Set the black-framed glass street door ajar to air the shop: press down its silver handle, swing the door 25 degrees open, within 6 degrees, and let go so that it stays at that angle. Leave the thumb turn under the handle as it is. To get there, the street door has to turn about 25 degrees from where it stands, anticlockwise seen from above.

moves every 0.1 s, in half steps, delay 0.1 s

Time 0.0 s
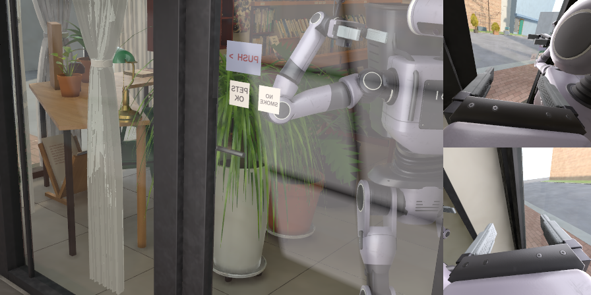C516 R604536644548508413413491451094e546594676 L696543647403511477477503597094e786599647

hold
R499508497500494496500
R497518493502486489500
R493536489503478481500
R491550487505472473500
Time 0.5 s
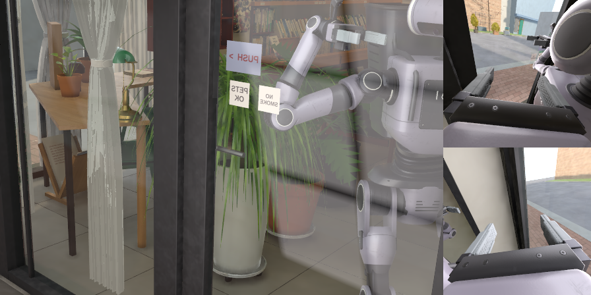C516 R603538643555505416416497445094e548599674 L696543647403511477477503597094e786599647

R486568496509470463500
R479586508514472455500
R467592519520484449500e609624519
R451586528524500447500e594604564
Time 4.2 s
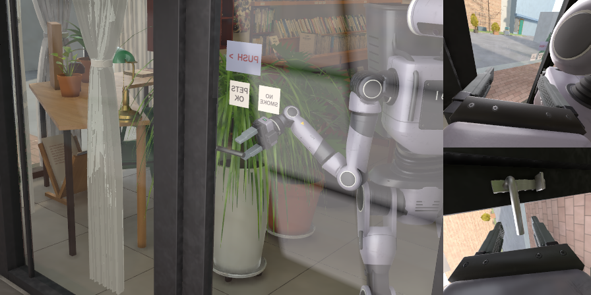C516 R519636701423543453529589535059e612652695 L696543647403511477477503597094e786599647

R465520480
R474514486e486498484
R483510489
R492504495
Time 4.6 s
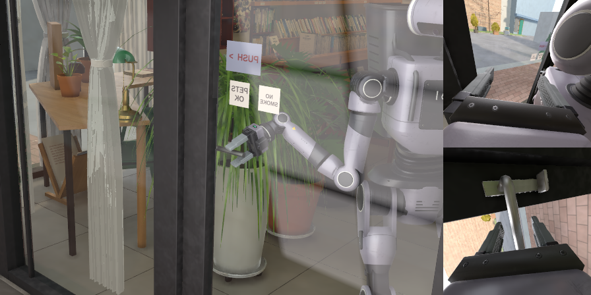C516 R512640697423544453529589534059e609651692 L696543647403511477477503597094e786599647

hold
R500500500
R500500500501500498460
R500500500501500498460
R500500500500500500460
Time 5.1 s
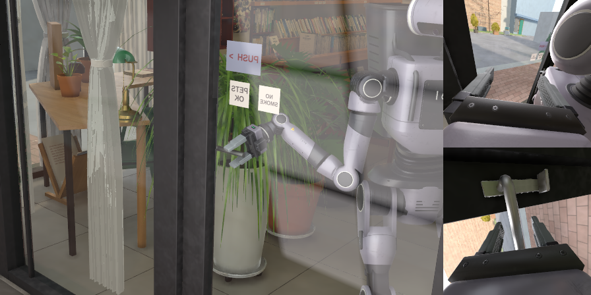C516 R511640697424544453530589535059e608651692 L696544647403511477477503597094e786599647

hold
R500502500500500500460
R500498500
hold
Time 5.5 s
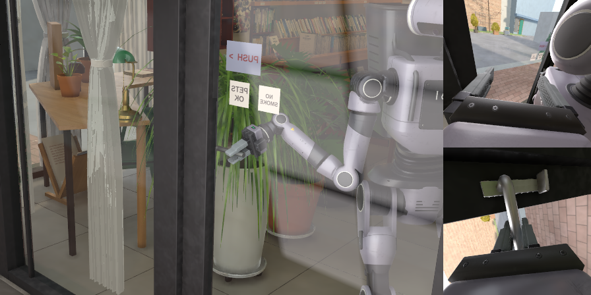C516 R511641697424544453530589535022e608651692 L696544647403511477477503597094e786599647

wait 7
R502496501
hold
hold
R499504502506500509500
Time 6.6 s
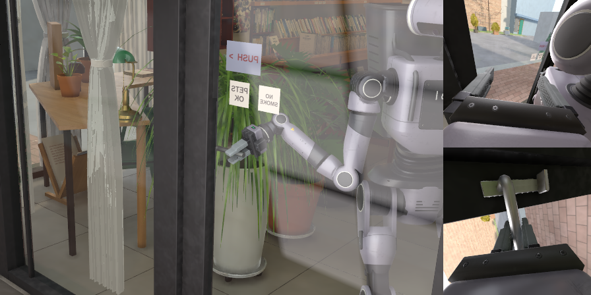C516 R511641697424544453530589535022e608651692 L696544647403511477477503597094e786599647

R498510503514500516500
R497516505519502522500
R496520507523502527500
R493522507526502530500
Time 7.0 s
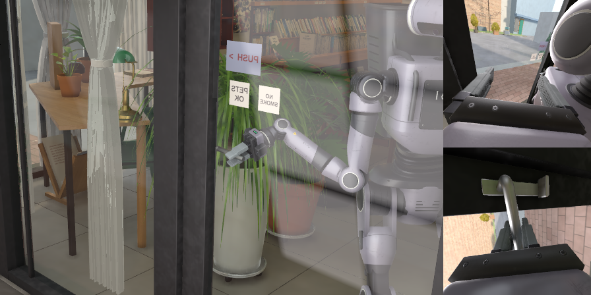C516 R511644697419539457519588544022e612652690 L696543647403511477477503597094e786599647

R492522509526502530500e528498470
R491522511526502530500e511494453
R490522512526502530500e501494449
R490518512525504528500e501496468
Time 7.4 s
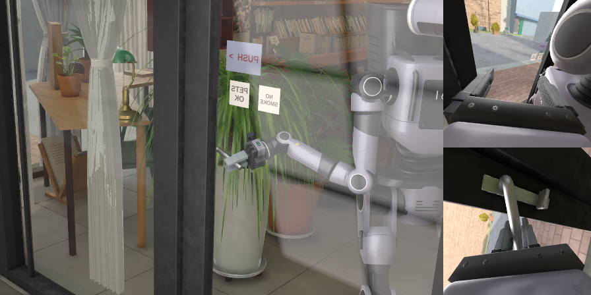C516 R509649699411527462500581559022e618651685 L696544647403511477477503597094e786599647

R491516511521504523500e499498478
R490510505515502517500e497498486
R487506499512500510500e494498494
R480502487508498505500
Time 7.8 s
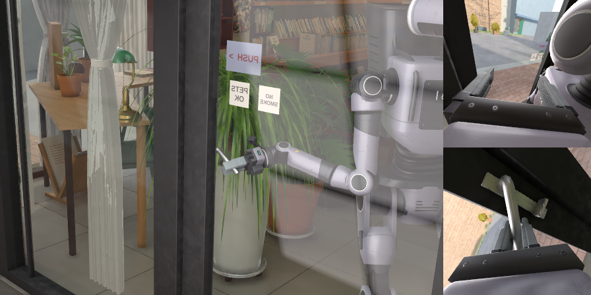C516 R507651700408518465489572568022e617651680 L696544647403511477477503597094e786599647

R471500475505496503500
R459500460503494502500
R451498450503492502500
R441498439503490502500
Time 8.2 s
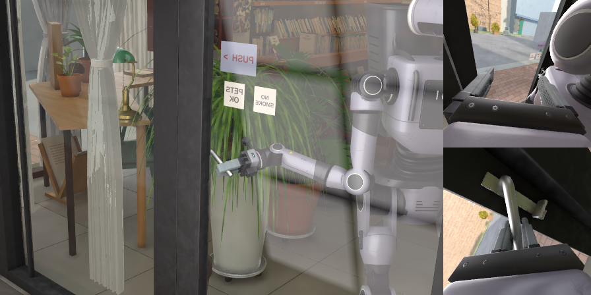C516 R501652695409518462485571569022e614650680 L696543647403510477477504597094e786599647

R437498432502488504500e449492484
R435498426502488504500
R438498426502488504500
R442498428502488504500
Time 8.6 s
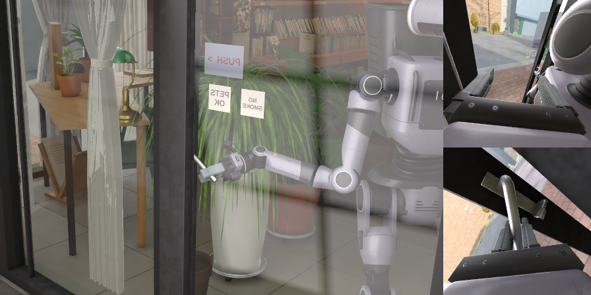C516 R488652679413518453479571567022e603649677 L696544647403511477477503597094e786599647

R446498428502490504500
R451496427501490498500e454480483
R455492425499488494500e452474479
R457488421496488488500e450472478
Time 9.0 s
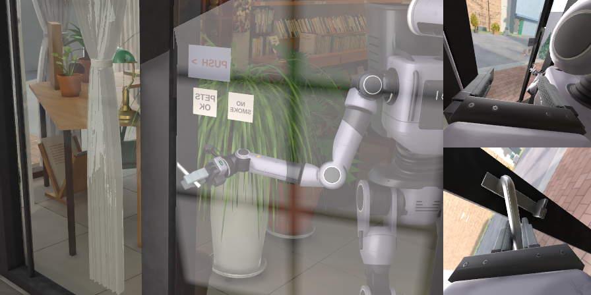C516 R476652662419520445475573564022e592645675 L696543647403510477477503597094e786599647

R462484417493488481500e450468478
R465480417491488477500e448464477
R468478419489488476500e448460477
R474478425490488475500e451458481
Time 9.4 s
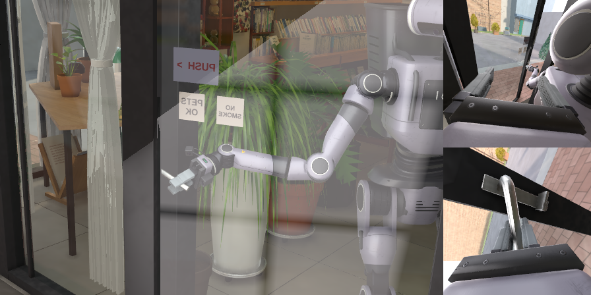C516 R468649644429529436483581556022e580637669 L696544647403510477477503597094e786599647

R479476432491490473500e453460496
R483476444491492473500e457466508
R488476455490492475500e460470515
R493476470493494477500e468474517
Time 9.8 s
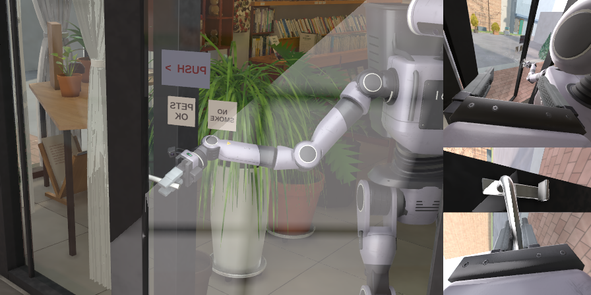C516 R463644628442539428499588548022e568628668 L696544647403511477477503597094e786599647

R497478482494496480500e474480519
R499484490495498485500e482488517
R500488496498498492500e490492512
Re496498507
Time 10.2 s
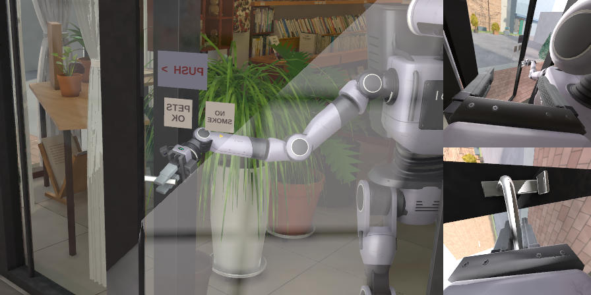C516 R462641624450544426512589545022e561622671 L696544647403511477477503597094e786599647

R502492501498500499500
hold
hold
R502492501498500499537
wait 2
